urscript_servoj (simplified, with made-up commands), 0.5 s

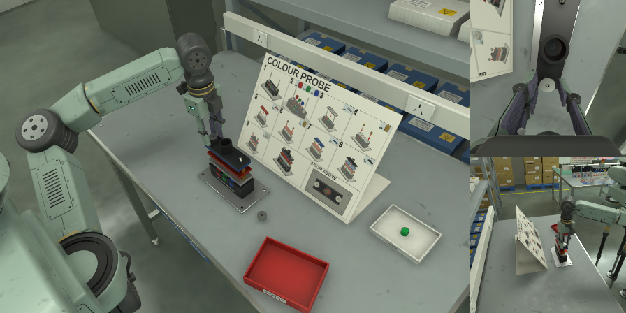R joints -79 108 75 99 70 101 -122, 658 213 160, 0 0 -100, -99 -14 0, 33. Torso joints 588. Base. Camera 267 -413 820, 41 56 -72, 73 -67 -11
servoj([-1.3829, 1.8850, 1.3152, 1.7311, 1.2141, 1.7550, -2.1323])
rq_move(185)
set_torso([0.588])
set_base([0.000, 0.000, 0.0000])

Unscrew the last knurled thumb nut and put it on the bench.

servoj([-1.3708, 1.8541, 1.2916, 1.7298, 1.2384, 1.7889, -0.9311])
set_base([0.000, 0.000, -0.0001])
